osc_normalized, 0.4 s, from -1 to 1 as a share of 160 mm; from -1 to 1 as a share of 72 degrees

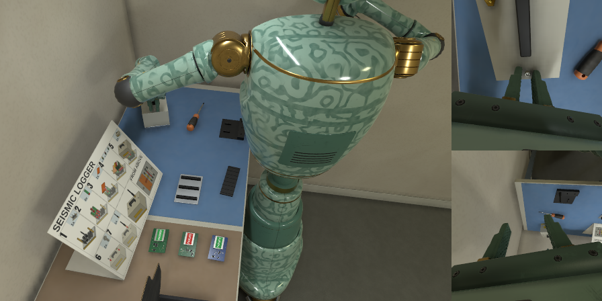R 396 -125 392, 24 47 -85, -97 1 -26, 58. L 301 520 108, 2 0 -100, -9 -100 0, 18. Base. Camera -752 301 1040, 66 -6 -75, -4 -100 5

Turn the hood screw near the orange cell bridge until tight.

[0.000, 0.000, 0.000, 0.000, 0.000, 0.000, -0.05, 0.003, -0.002, 0.001, -0.003, 0.002, 0.069, 0.71, 0.000, 0.000, 0.000]
